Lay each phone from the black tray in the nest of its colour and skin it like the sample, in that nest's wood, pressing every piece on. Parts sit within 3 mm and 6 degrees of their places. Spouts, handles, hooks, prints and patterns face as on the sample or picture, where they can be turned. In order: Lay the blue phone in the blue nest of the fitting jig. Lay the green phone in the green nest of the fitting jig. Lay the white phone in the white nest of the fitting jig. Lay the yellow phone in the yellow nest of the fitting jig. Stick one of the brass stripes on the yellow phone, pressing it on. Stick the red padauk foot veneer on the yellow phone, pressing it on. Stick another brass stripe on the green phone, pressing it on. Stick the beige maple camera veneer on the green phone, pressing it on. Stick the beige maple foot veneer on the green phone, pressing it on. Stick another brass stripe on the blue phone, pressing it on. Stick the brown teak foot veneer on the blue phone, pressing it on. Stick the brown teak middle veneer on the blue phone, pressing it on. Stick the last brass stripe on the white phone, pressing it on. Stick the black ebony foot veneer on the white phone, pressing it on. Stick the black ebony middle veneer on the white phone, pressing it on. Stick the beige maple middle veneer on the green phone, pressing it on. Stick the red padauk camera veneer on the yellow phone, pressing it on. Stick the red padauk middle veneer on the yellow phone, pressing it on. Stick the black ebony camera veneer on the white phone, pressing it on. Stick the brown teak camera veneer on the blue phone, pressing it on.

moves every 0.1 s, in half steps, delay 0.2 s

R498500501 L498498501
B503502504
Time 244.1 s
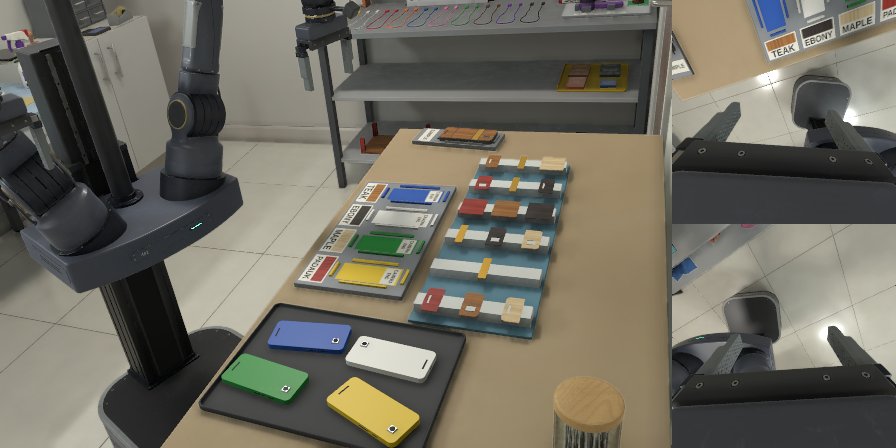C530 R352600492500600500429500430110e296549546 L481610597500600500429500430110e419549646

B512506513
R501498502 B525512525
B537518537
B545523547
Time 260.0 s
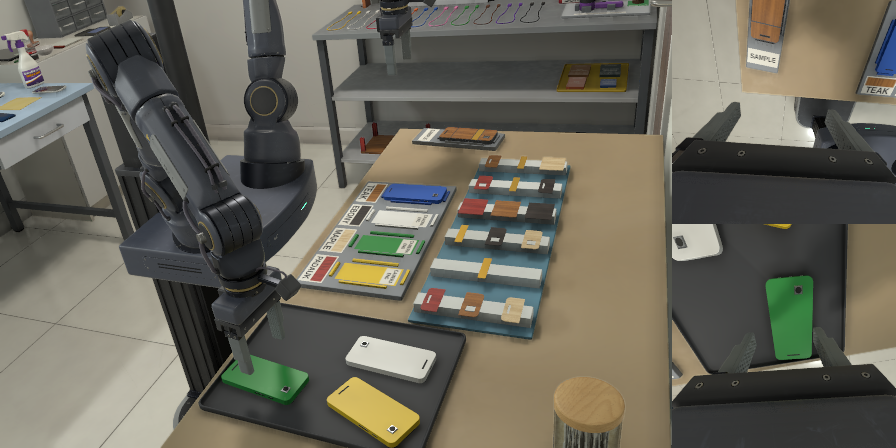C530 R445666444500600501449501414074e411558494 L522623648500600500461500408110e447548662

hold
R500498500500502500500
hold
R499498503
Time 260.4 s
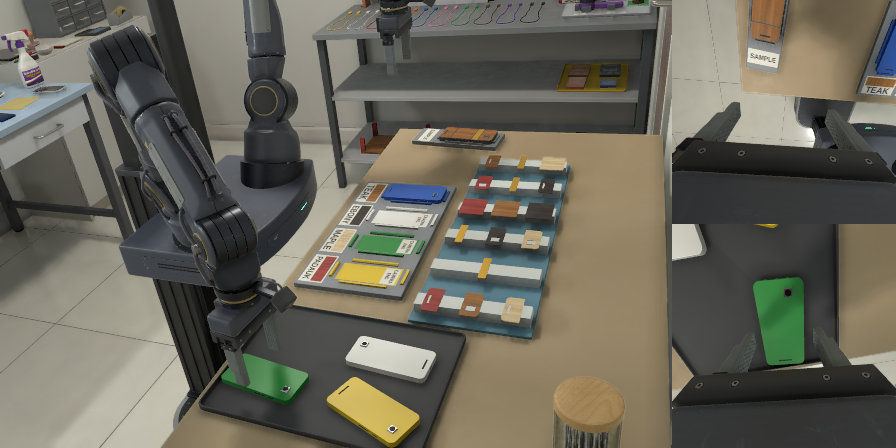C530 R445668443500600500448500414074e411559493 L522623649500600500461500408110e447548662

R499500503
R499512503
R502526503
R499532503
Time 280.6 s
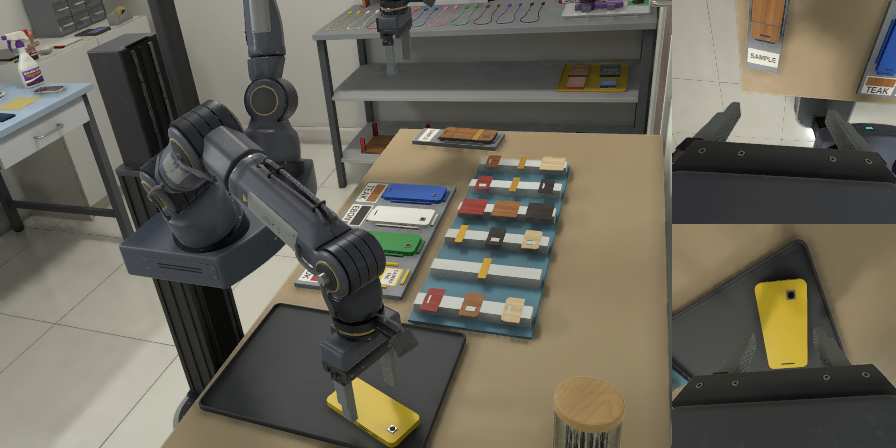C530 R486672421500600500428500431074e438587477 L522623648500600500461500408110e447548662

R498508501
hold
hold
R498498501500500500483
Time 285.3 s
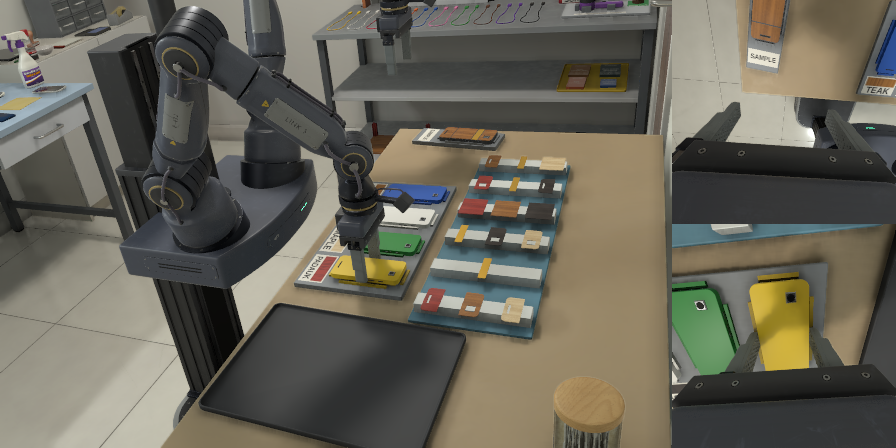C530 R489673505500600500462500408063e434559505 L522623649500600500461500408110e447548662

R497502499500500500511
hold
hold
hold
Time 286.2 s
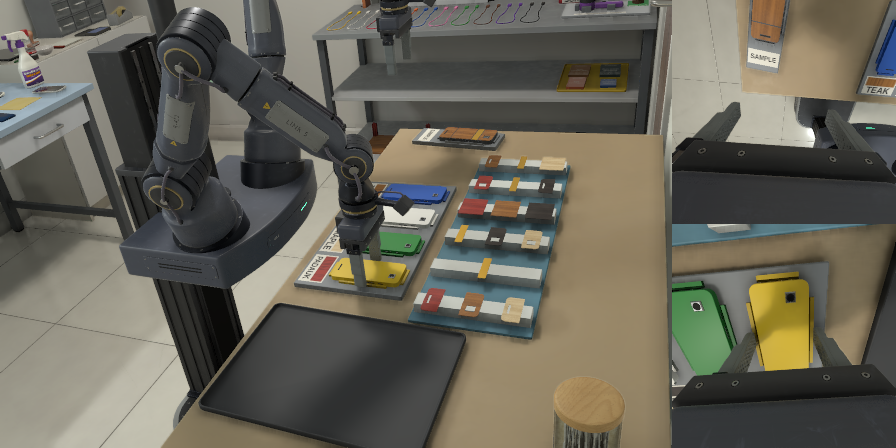C530 R489674505500600500461500408074e434559505 L522623649500600500461500408110e447548662

R545452489
R577464482
R599482479
R610492477
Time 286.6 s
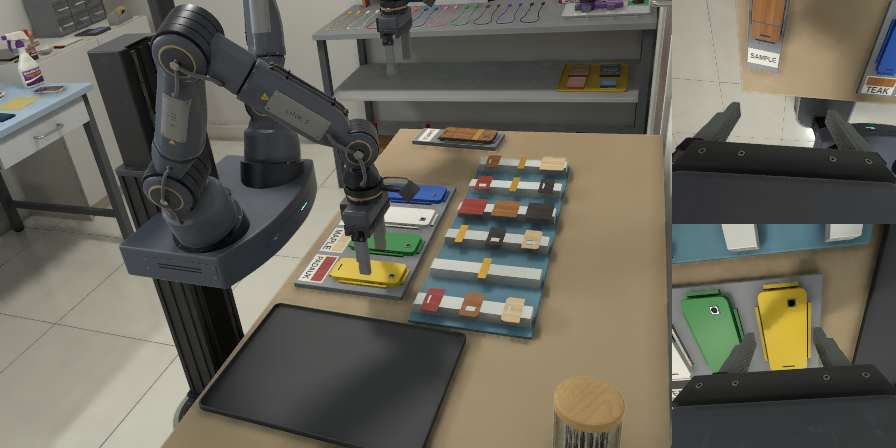C530 R494666504500600500461500408074e433558506 L522623649500600500461500408110e447548662

R611496475
R610500477
R609502475
R601506478
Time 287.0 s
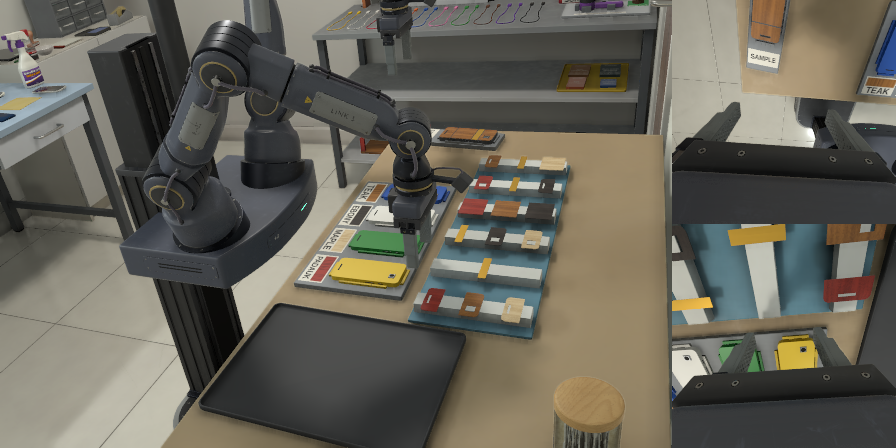C530 R519663498499600500461500408074e452570505 L522623649500600500461500408110e447548662

R581510481
R550514488
R526516492
R509510496
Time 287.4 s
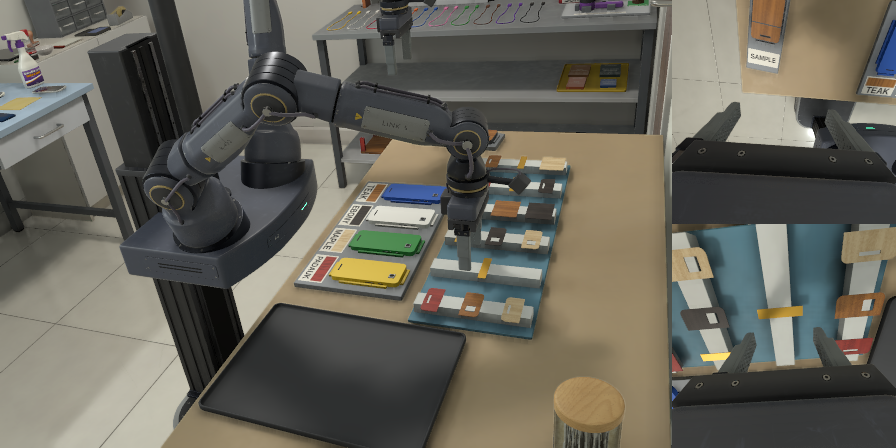C530 R539665494499600500462500408074e466585506 L522623649500600500461500408110e446548662

hold
hold
hold
R499508498
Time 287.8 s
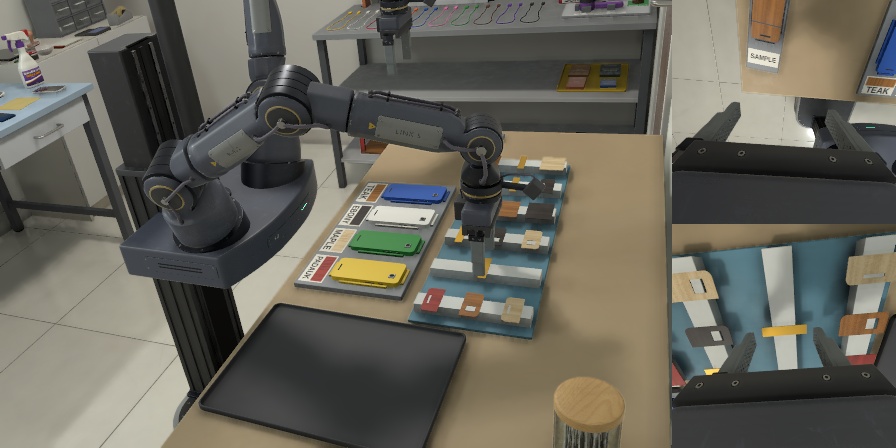C530 R541667494500600500461500408074e467586507 L522623649500600500461500408110e446548662

R501518497
R499520498
R499516498
R497510499
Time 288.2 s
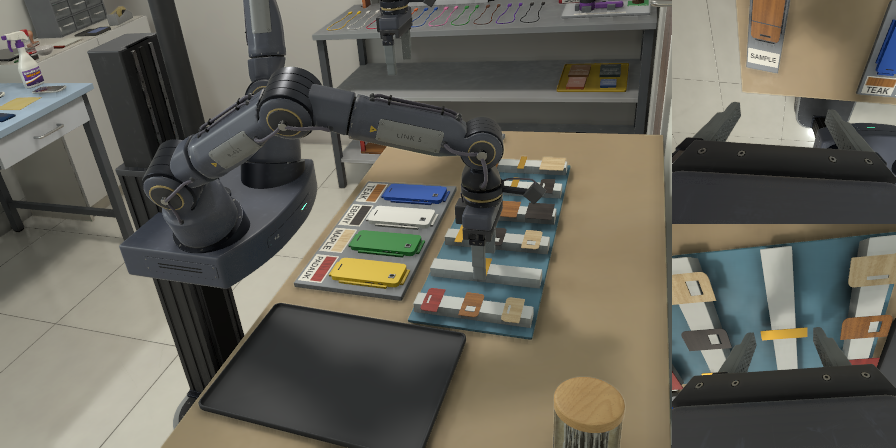C530 R541670493500600500462500408074e467587506 L522623649500600500461500408110e446548662

R497506499499500498487
R498502501
R498500501
hold
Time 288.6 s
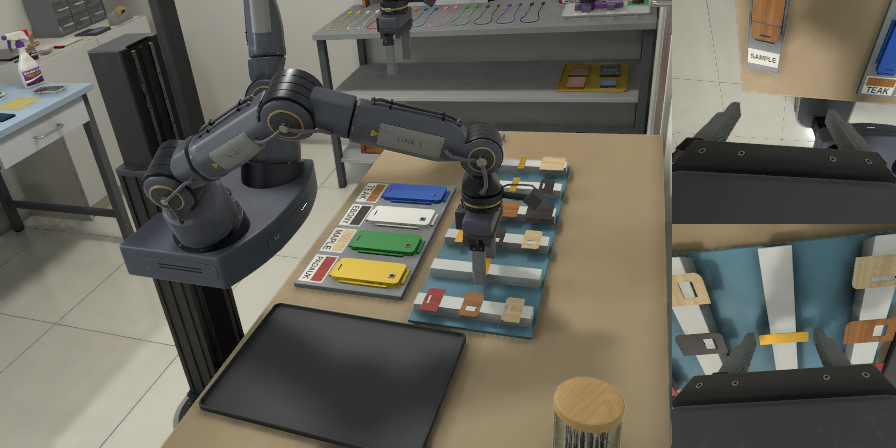C530 R541672493500600500462500408074e468588506 L522623649500600500461500408110e446548662

R497500499
hold
R497500499
hold
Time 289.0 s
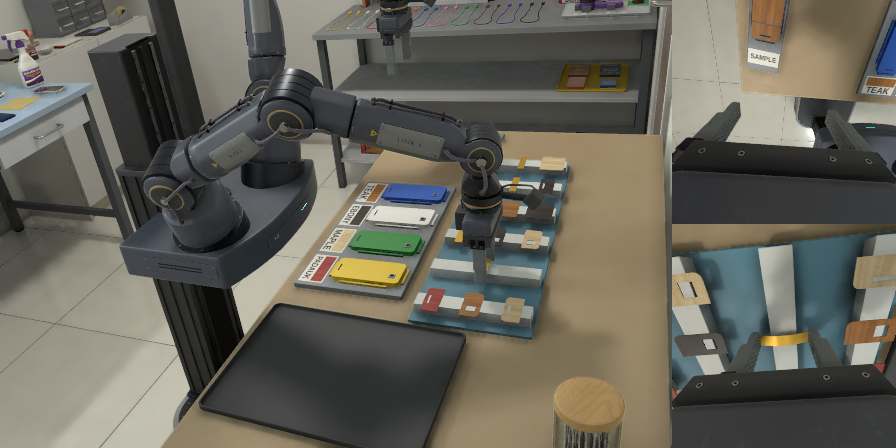C530 R541672493500600500462500408061e468588506 L522623649500600500461500408110e446548662

hold
R498500501
hold
R498492501
R496480501
R484468501
R466464506e470462491
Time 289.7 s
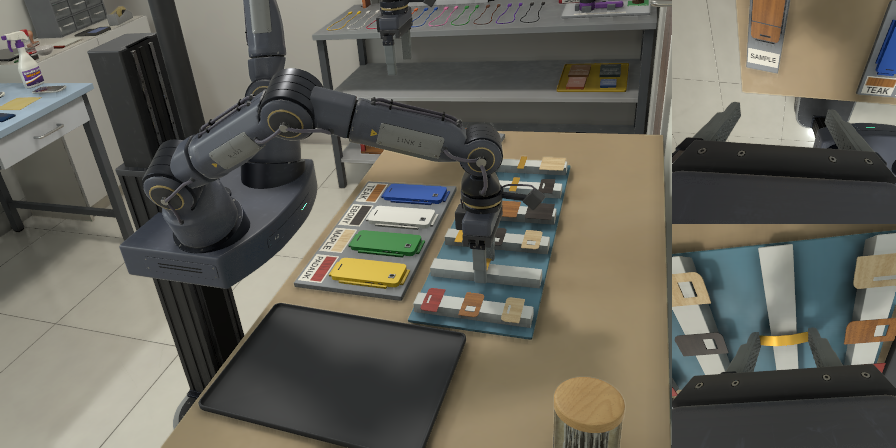C530 R541671493500600499461500408061e467587506 L522623649500600500461500408110e446548662

R436470512
R409478518
R391488521
R389496522
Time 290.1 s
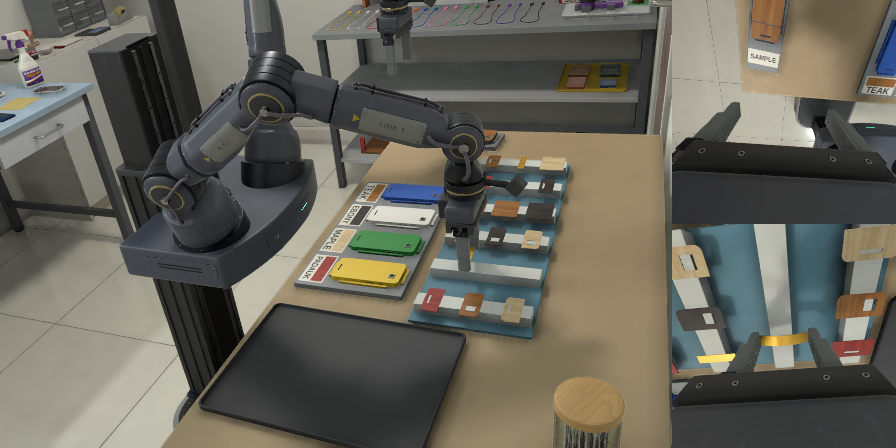C530 R529665496501600499462500408061e457575505 L522623649500600500461500408110e446548662

R389500522
R391502521501500502500
R402510520
R422516517
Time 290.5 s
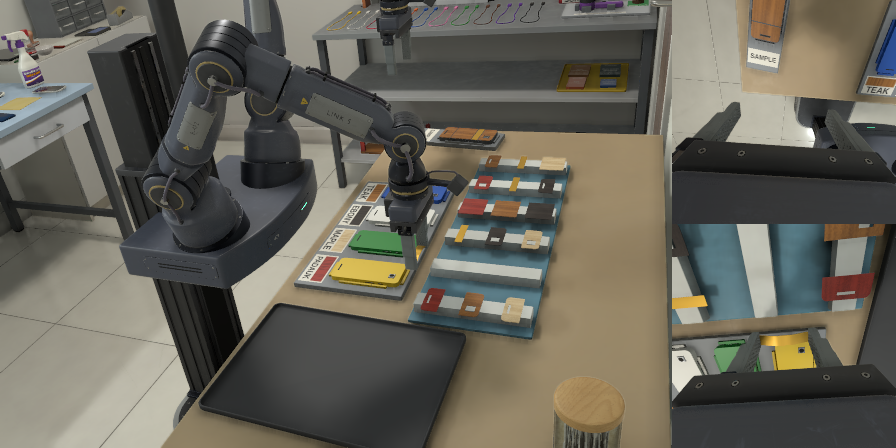C530 R506665500501600499462500408061e441563505 L522623649500600500461500408110e447548662

R451520509
R475518505
R491512501
hold
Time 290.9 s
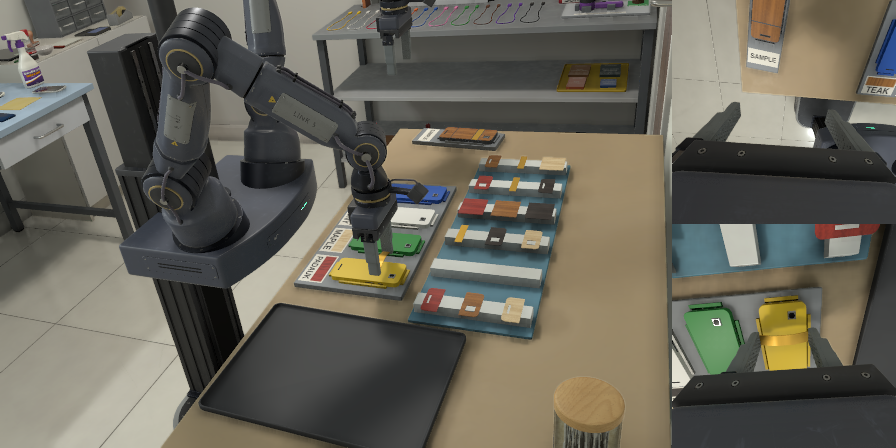C530 R495669503500600500461500408061e435559505 L522623649500600500461500408110e447548662

hold
R498498501
hold
R498506501
R498512501
R497514499
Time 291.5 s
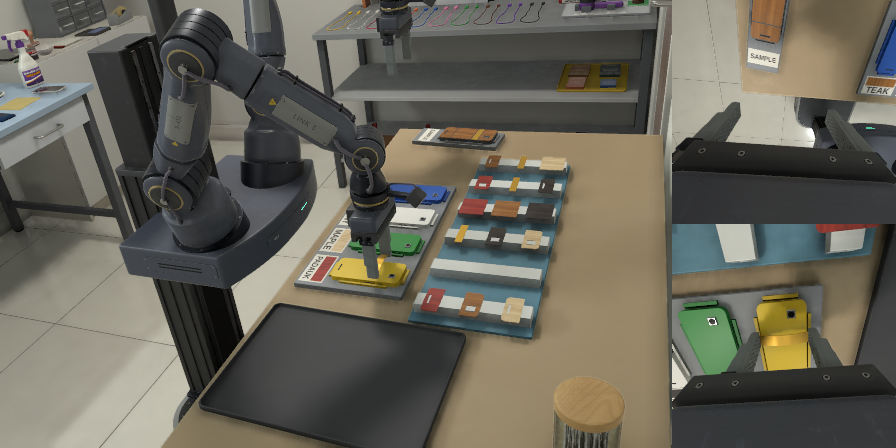C530 R495669503500600500461500408061e436560505 L522623649500600500461500408110e447548662

R497510499
R497506499
R500502500500500500507
hold
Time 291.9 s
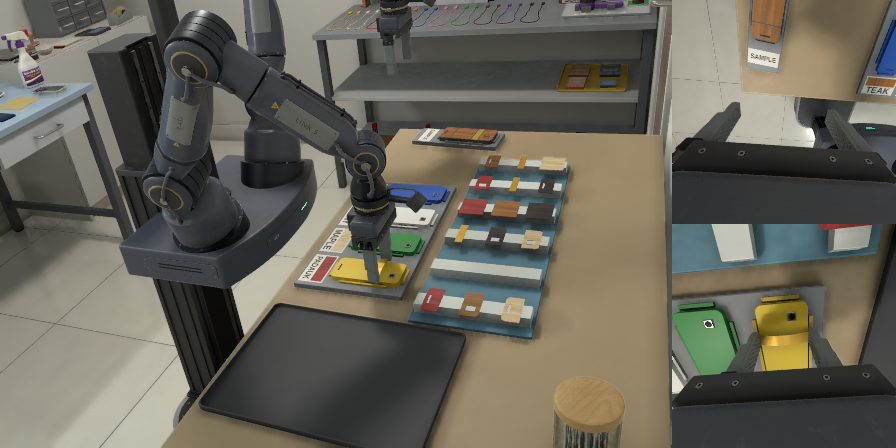C530 R495672503500600500461500408061e437561504 L522623649500600500461500408110e447548662

hold
hold
hold
R498490501
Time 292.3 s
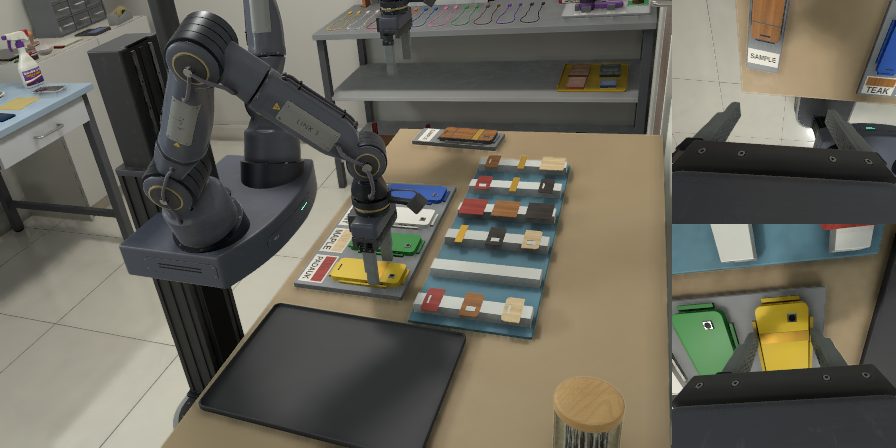C530 R495672503500600500461500408068e437561504 L522623649500600500461500408110e447548662

R498482501500500500460
R498484501500500500460
R497494499500500500460
R499498498500500500460
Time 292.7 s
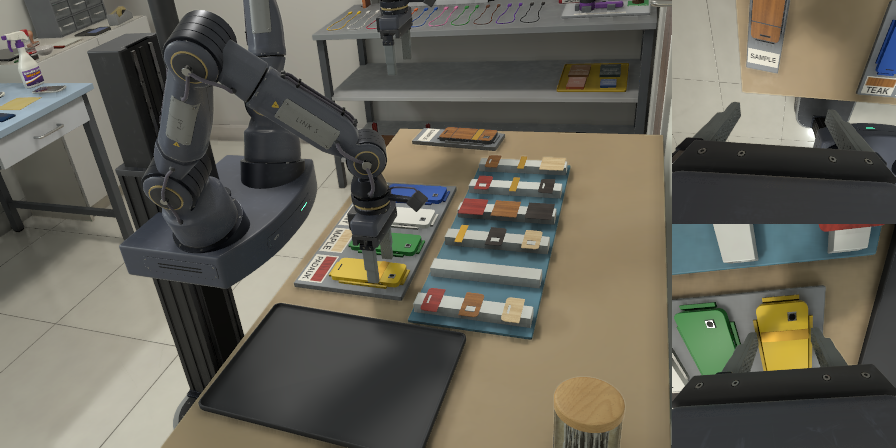C530 R495670503500600500461500408068e436560505 L522623649500600500461500408110e447548662

R499500498500500500462
R498500501
hold
hold
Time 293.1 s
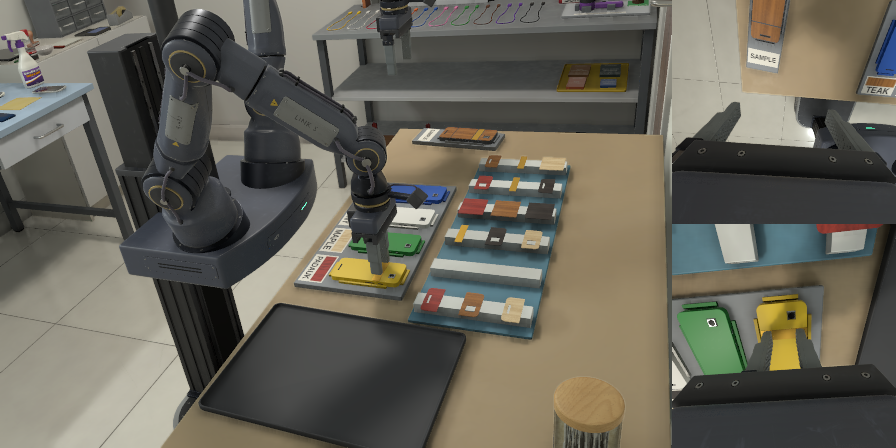C530 R495670503500600500462500408028e436560505 L522623649500600500461500408110e447548662

hold
hold
hold
R497504499
R497510499
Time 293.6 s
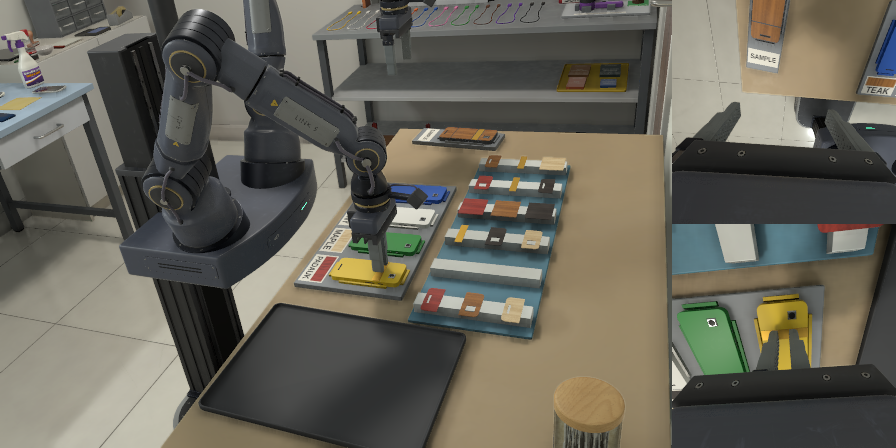C530 R495670503500600500462500408013e436560505 L522623649500600500461500408110e447548662

R497510499
R498506501
R498504501
R500504500
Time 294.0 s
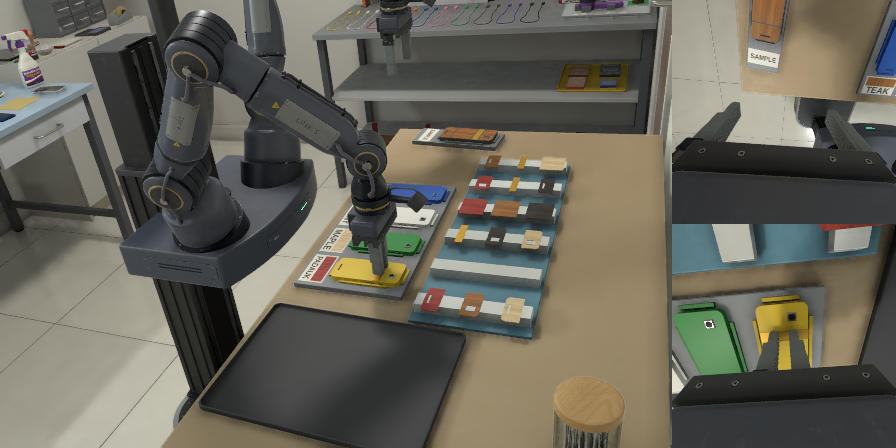C530 R495672503500600500461500408013e437561504 L522623649500600500461500408110e447548662

R499506498
R499508498
hold
hold
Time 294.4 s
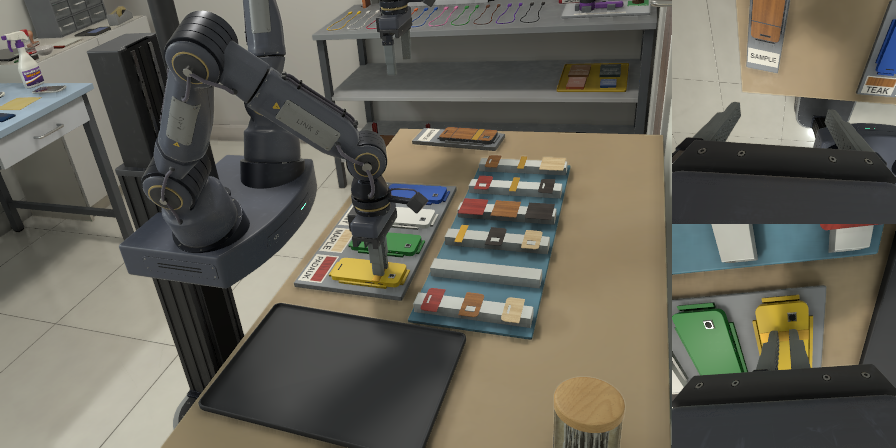C530 R495672503500600500461500408013e437561504 L522623649500600500461500408110e447548662

R497494499
R501480497
R508464487
R518456473500500500540
R534464450500500500540
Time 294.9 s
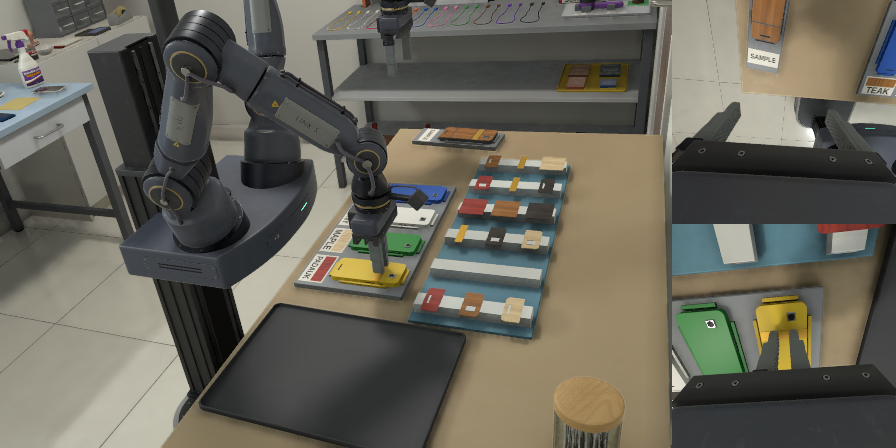C530 R496669502500600500462500408013e436560504 L522623649500600500461500408110e447548662

R551476429500500500540
R558492418500500500540
R558498418499500498539
R549506430
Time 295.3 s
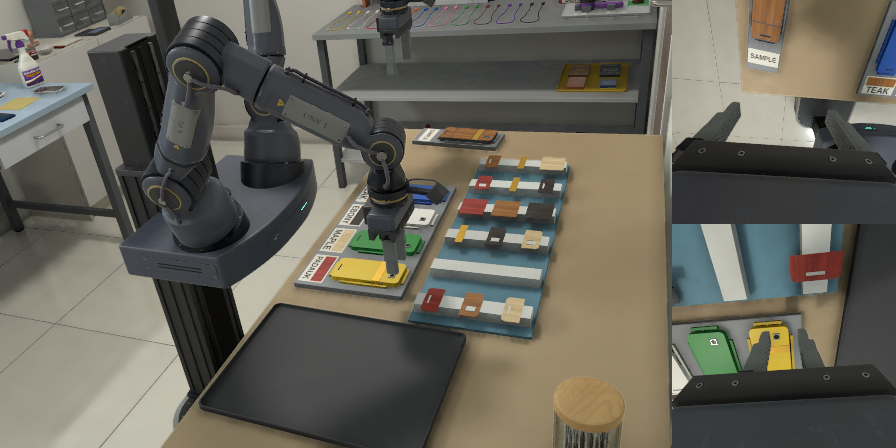C530 R506663488499600500462500408048e440564501 L522623649500600500461500408110e447548662

R540510441
R523514465
R512514482
R504508495
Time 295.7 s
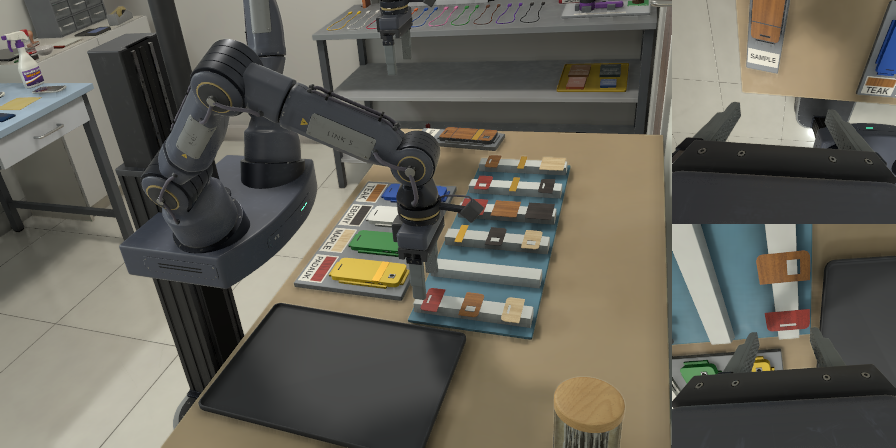C530 R514665477500600500462500408072e446571497 L522623649500600500461500408110e446548662

hold
hold
R500510500
R502520499
R499524498
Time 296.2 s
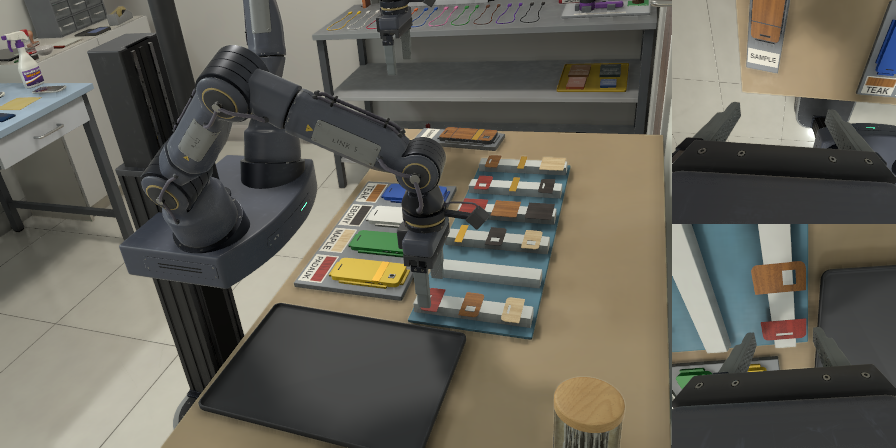C530 R515667475500600499462500408073e448573496 L522623649500600500461500408110e446548662

R497518499
R497510499
R498504501
R498502501
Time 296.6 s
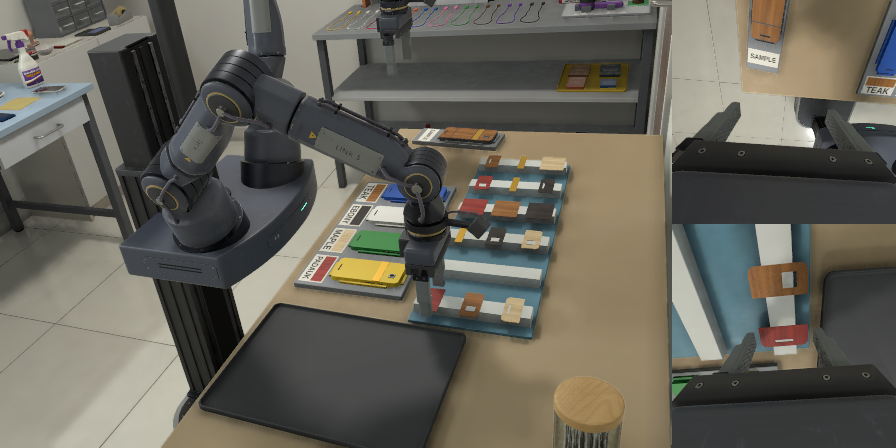C530 R516671475500600499461500408073e449575495 L522623649500600500461500408110e446548662

hold
hold
R498498501502500499485
hold
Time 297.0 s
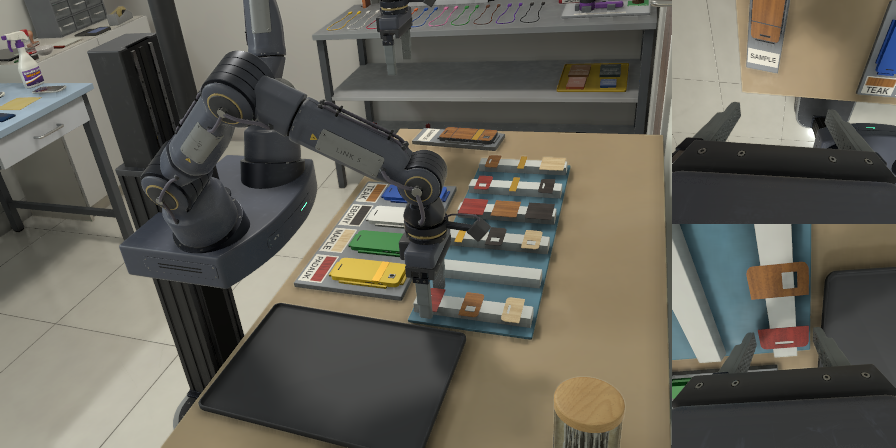C530 R516672475500600499461499408073e450575495 L522623649500600500461500408110e446548662

hold
hold
hold
hold
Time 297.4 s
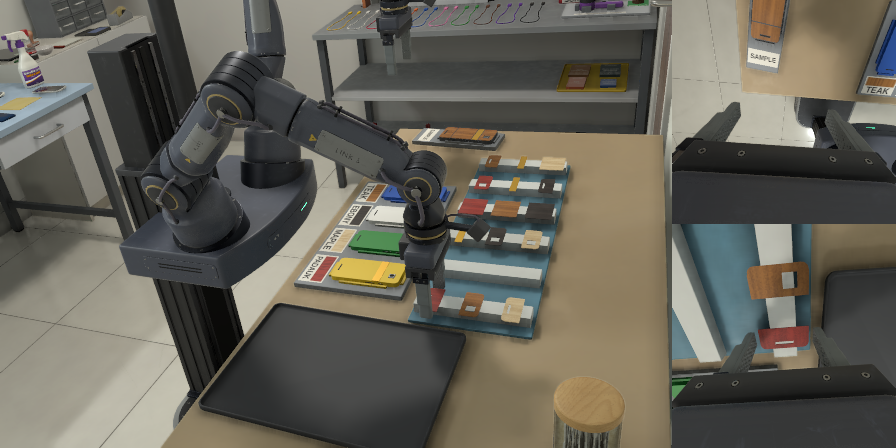C530 R516672475500600500461500408062e449575495 L522623649500600500461500408110e446548662

R498494501
R498486501500500500495
R493474504
R485468513
R469470528
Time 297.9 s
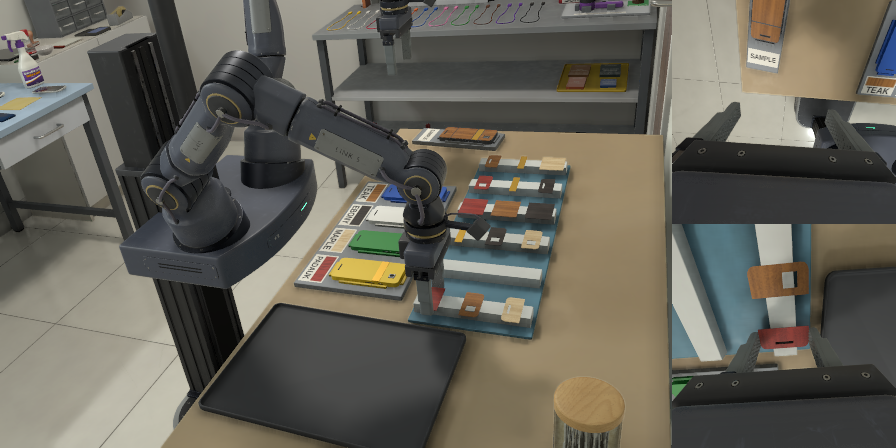C530 R515670475500600500461500408061e448574496 L522623649500600500461500408110e446548662

R446476546
R432484560e448454516
R427494566e446458517
R423498569e449460520
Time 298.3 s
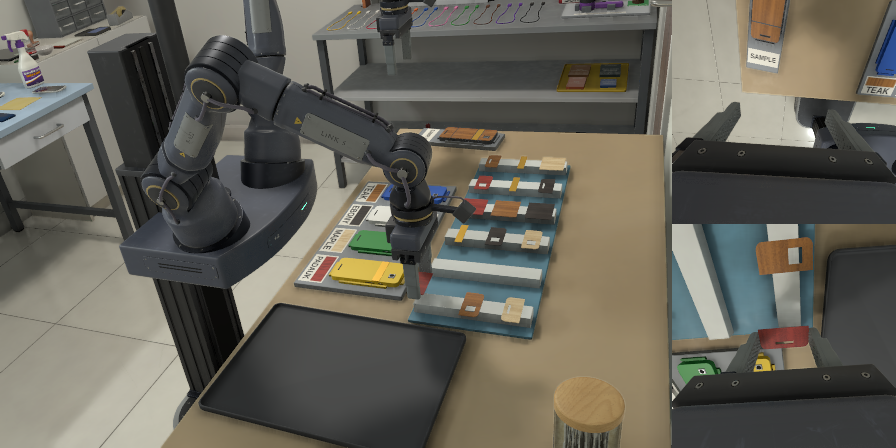C530 R508665482501600500461500408061e440565499 L522623649500600500461500408110e446548662

R422498570e450462522
R423500569
R425504568
R434508559
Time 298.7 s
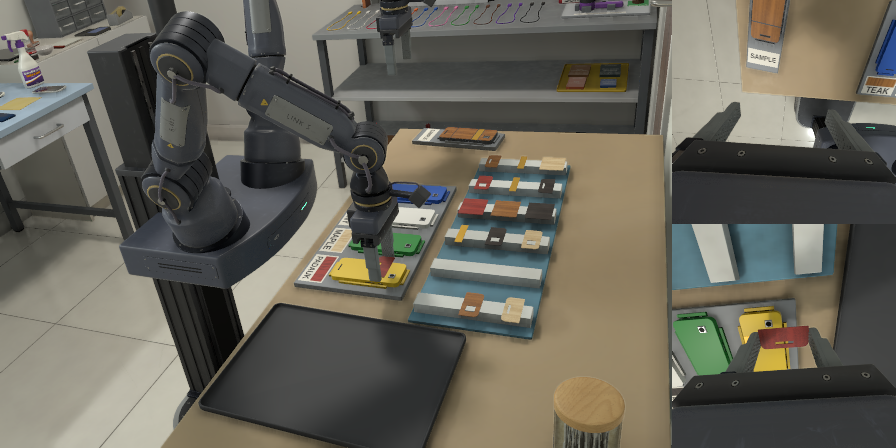C530 R492664497501600500461500408061e428557504 L522623649500600500461500408110e447548662

R444514553
R461520536
R479520519
R490516507
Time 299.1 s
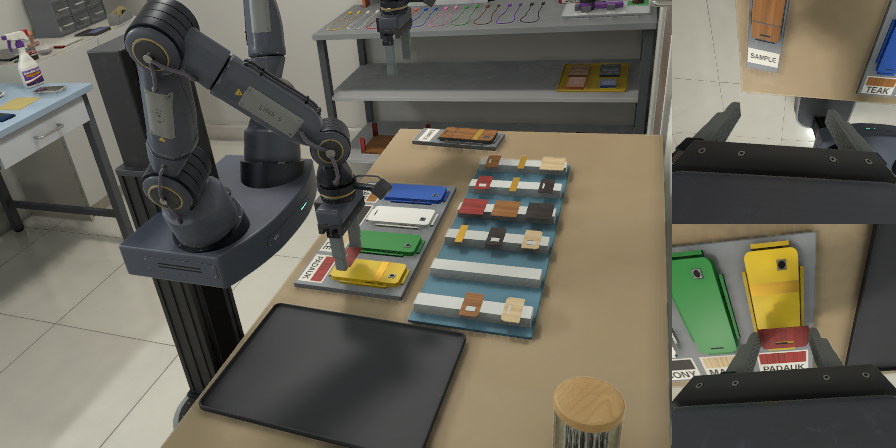C530 R479667509501600500461500408061e423553507 L522623649500600500461500408110e447548662

hold
hold
hold
R497504499
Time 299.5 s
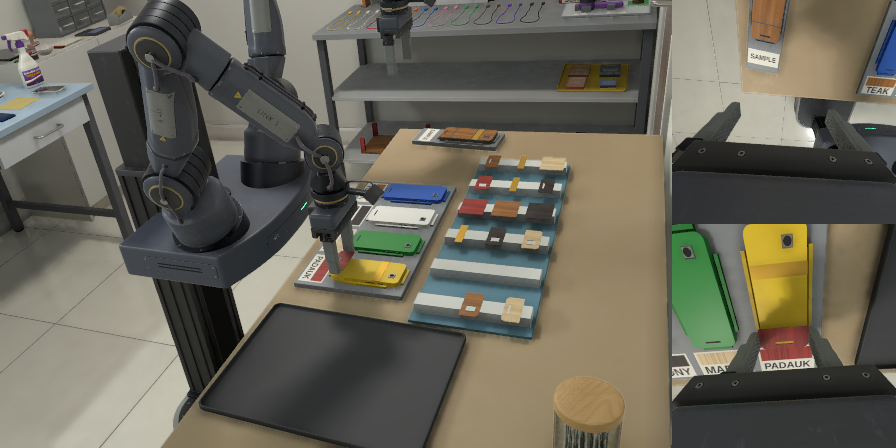C530 R478670510500600500462500408061e424554507 L522623649500600500461500408110e447548662

R497512499
R497514499
R500510500
hold
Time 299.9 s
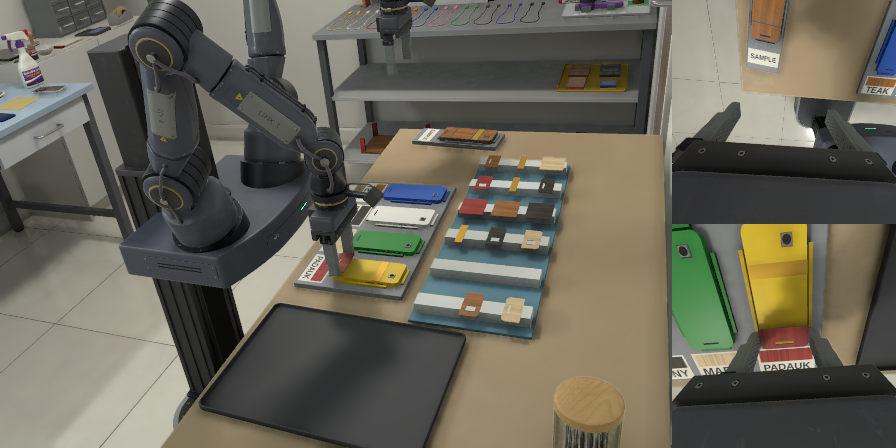C530 R477671510500600500461500408061e424554507 L522623649500600500461500408110e447548662

R497502499500500500510
R497500499500500500506
hold
hold
hold
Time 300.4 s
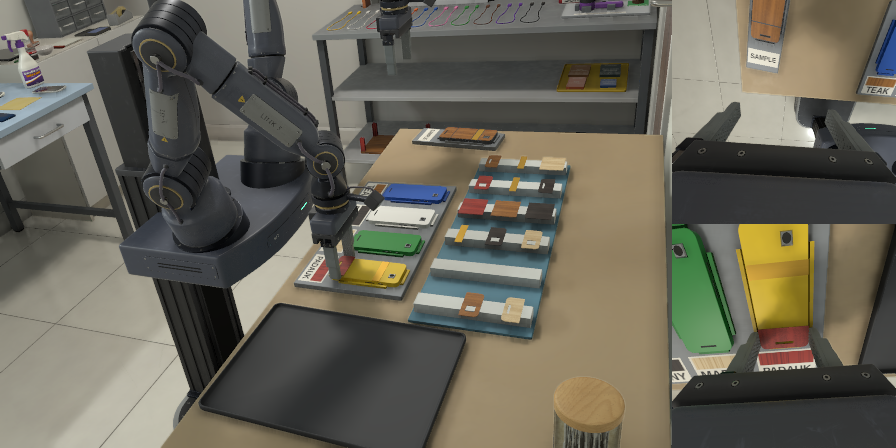C530 R477672510500600500461500408061e426555506 L522623649500600500461500408110e447548662

hold
hold
R498490501
R498484501500500500472
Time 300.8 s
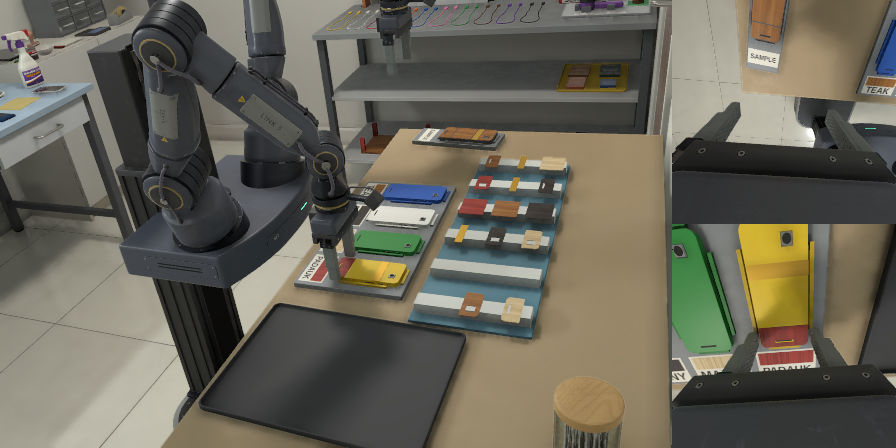C530 R478672510500600500461500408067e426555506 L522623649500600500461500408110e447548662

R498486501
hold
hold
hold
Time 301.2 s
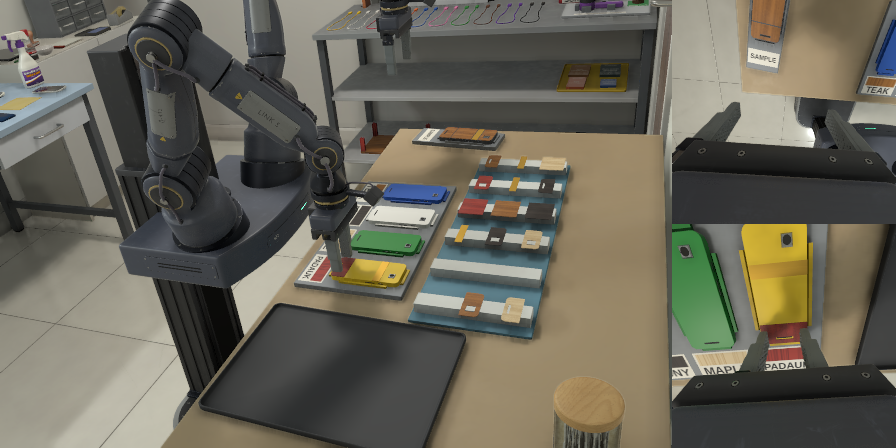C530 R478670510500600500461500408039e424554507 L522623649500600500461500408110e447548662

R497506499
R497512499
R499512498
R500506500
R498502501
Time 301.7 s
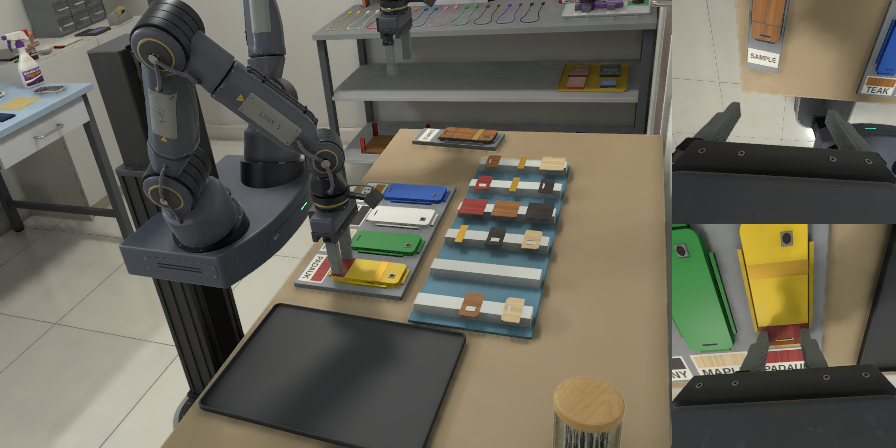C530 R477672510500600500461500408039e425554506 L522623649500600500461500408110e447548662

R498504501
R498506501
R497508499
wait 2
R497496499
R501480502
R515462504
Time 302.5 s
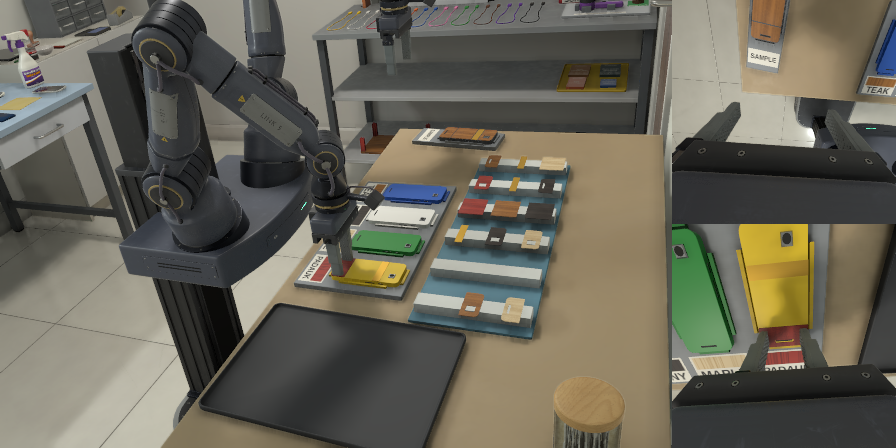C530 R478672510500600500461500408039e426555506 L522623649500600500461500408110e447548662

R536454510500500500533
R566464518
R592478525
R606490528
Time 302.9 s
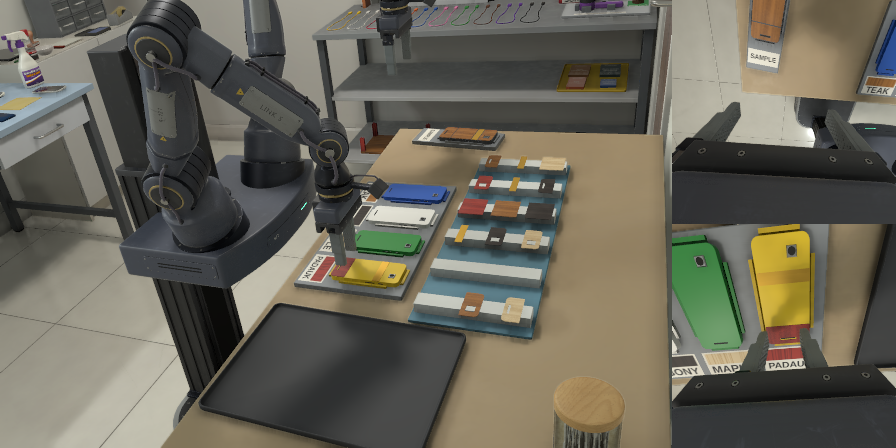C530 R481666511500600500461500408039e424554507 L522623649500600500461500408110e447548662

R606496528
R606500528
R604500526
R606500528
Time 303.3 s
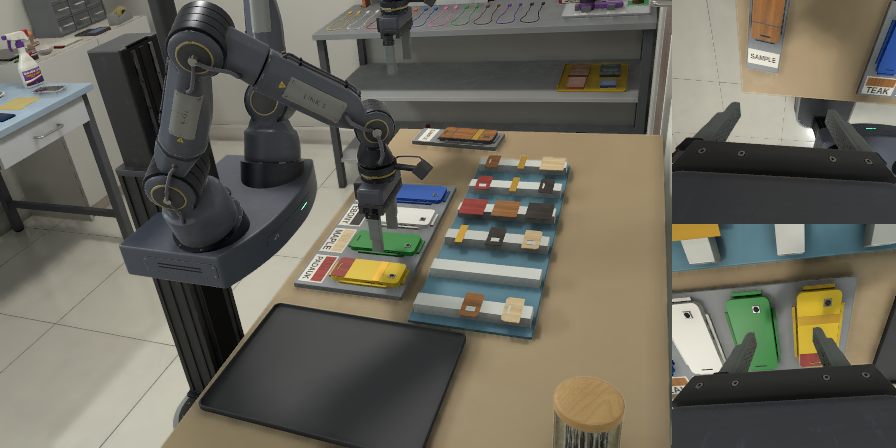C530 R502663516499600500461500408072e439559509 L522623649500600500461500408110e447548662

R603502527
R591506523
R573510518
R548514514
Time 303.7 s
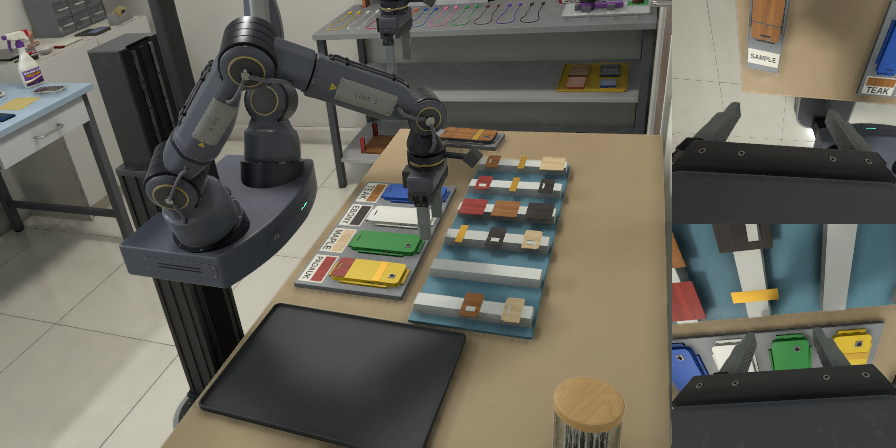C530 R524664522499600500461500408072e456568514 L522623649500600500461500408110e447548662

R521516505
R507510500
hold
hold
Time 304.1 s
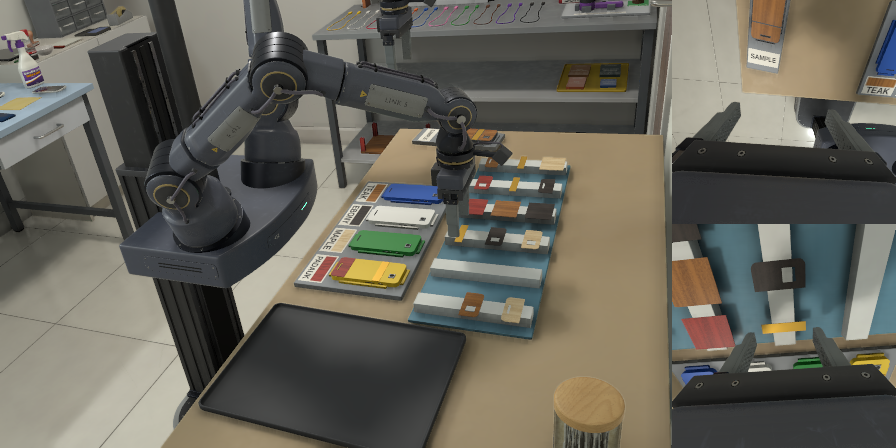C530 R536666525499600500461500408072e464576517 L522623649500600500461500408110e446548662

hold
hold
R499508498
R501518497
R499522496
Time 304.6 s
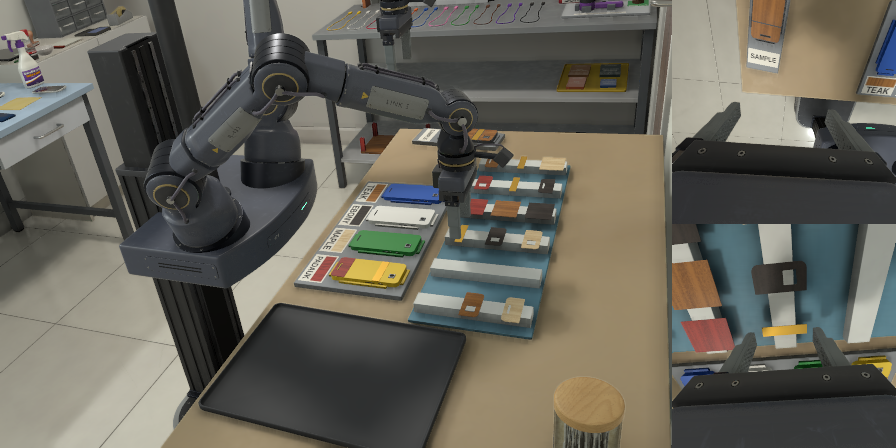C530 R536667525500600500461500408072e465576517 L522623649500600500461500408110e446548662

R499516498
R497510499
R497506499499500498488
R497502499
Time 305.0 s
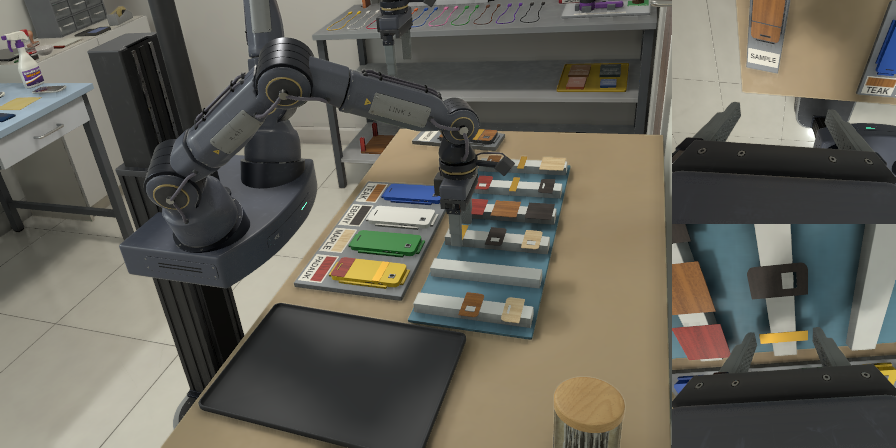C530 R536671524500600500461500408072e466578517 L522623649500600500461500408110e447548662

R498500501
R498500501
hold
R497500499
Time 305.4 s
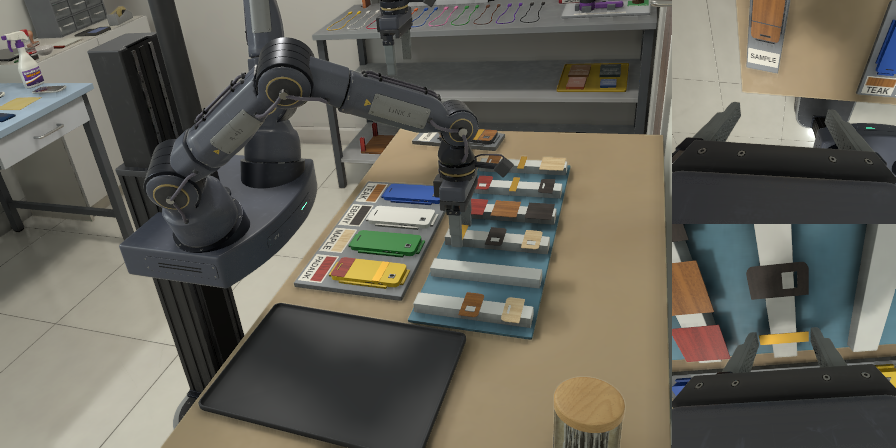C530 R536672524500600500461500408062e466578517 L522623649500600500461500408110e447548662

hold
hold
R497502499
hold
R497500499
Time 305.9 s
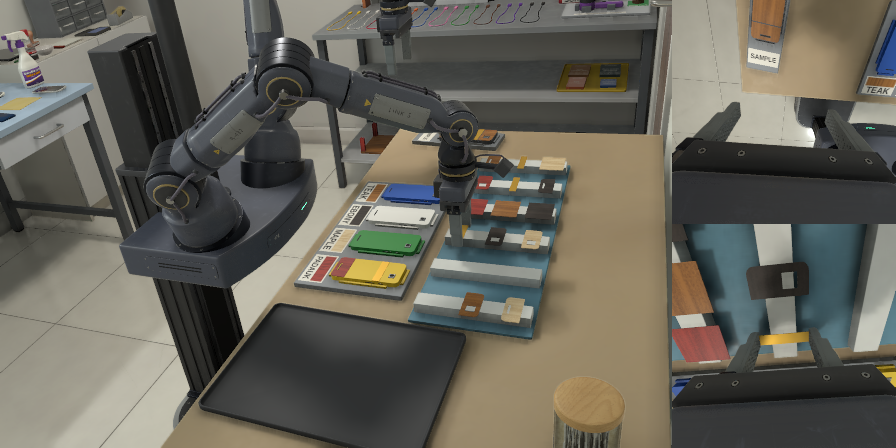C530 R536672524500600500461500408062e466578517 L522623649500600500461500408110e447548662

R497494499
R496484501
R486470500
R481470501
